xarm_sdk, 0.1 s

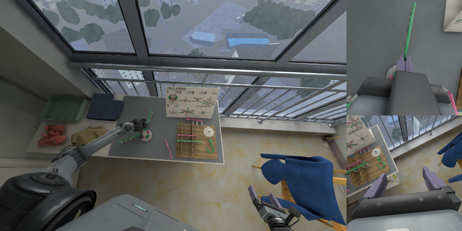R 257 -447 308, 68 4 -73, 3 -100 -3, 94. L 424 346 84, 39 7 -92, 18 -98 0, 5. Base. Head 22 67. Camera 214 22 1008, 36 15 -92, 37 -93 0
right.set_servo_cartesian([257.1, -447.1, 307.6, -177.6, -42.6, 0.1])
right.set_gripper_position(850)
left.set_servo_cartesian([423.9, 346.3, 84.1, 179.8, -23.4, 10.4])
left.set_gripper_position(42)
base.move(0.0, 0.0, 0.0)
head.move(22.0, 67.1)

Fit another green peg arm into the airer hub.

right.set_servo_cartesian([257.2, -447.1, 307.7, -177.6, -42.6, 0.1])
left.set_servo_cartesian([423.9, 346.3, 74.1, 179.9, -23.5, 10.4])
left.set_gripper_position(0)
base.move(0.0, 0.2, 0.0)
